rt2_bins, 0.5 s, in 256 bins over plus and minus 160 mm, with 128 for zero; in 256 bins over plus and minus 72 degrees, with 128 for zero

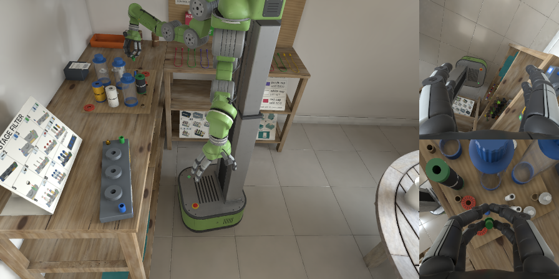R 459 -533 171, 20 30 -93, 82 -58 -1, 0, tips 18 -6 146, 18 7 146, -18 13 147, -18 -14 147. L 180 510 222, 0 0 -100, 98 19 0, 126, tips 18 74 147, 18 -74 147, -18 -74 147, -18 74 147. Base. Camera 395 1113 965, -22 -70 -68, -97 22 8

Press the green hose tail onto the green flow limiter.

0 150 209 171 124 134 128 255 128 128 128 128 128 128 128 128 128 128 128 128 128 129 128 128 128 128 0 128 128 128 128 128 128 128 128 128 128 128 128 128 128 128
